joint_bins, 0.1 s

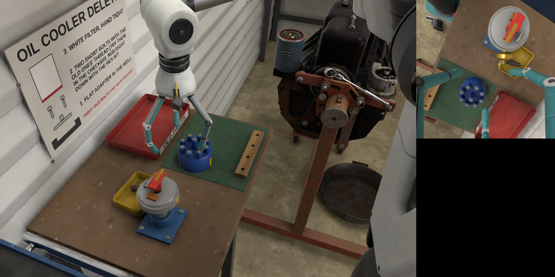R joints 65 71 -75 114 -102 85 -127, 416 -301 1008, 3 -1 -100, 98 -19 3, 106, tips 0 -60 199, 51 30 199, -51 29 200. Torso joints 504. Camera 211 274 1572, 16 -72 -68, -98 -22 0

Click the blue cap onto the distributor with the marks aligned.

123 134 127 122 129 120 117 156 128 128 128 128 128 128 128 128 128 128
